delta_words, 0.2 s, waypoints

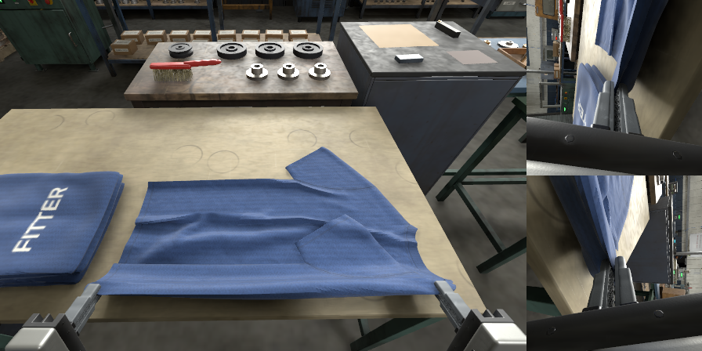R 324 476 141, 1 36 93, 0 -93 36, 4. L -306 475 135, 0 36 93, 0 93 -36, 3. Base. Head 0 49. Camera 1346, 0 75 66, 100 0 0

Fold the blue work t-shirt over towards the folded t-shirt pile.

R down 39 near 33 tipnear 3 close 2 L down 40 near 35 tipnear 3 close 2 B499500500
